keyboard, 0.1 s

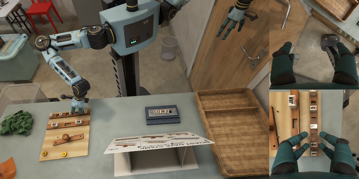R -387 795 468, -42 91 -4, -10 0 100, 29, tips 19 -24 130, 19 22 130, -19 21 130, -19 -22 130. L 506 515 778, 0 100 0, -84 0 -55, 112, tips 19 66 131, 19 -66 131, -19 -66 131, -19 66 131. Base. Camera 863, -4 80 60, 100 5 0

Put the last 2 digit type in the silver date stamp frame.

R> f4 z5
